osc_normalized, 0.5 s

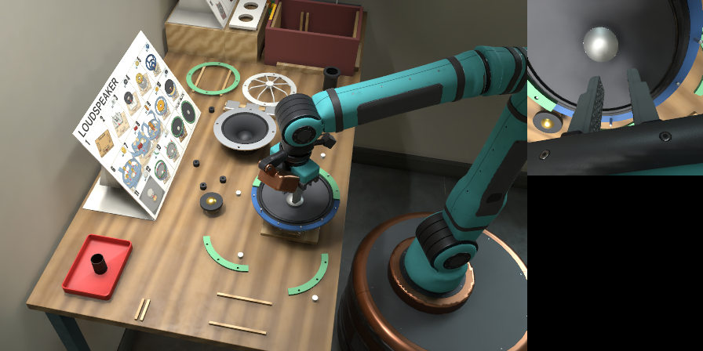R 506 182 948, 0 -1 -100, -78 62 0, 26. Base. Camera 448 965 1848, 11 -67 -73, -98 -18 3

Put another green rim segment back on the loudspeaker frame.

[-0.381, 0.611, -0.113, 0.005, -0.008, 0.161, 0.53, 0.000, 0.000, 0.000]
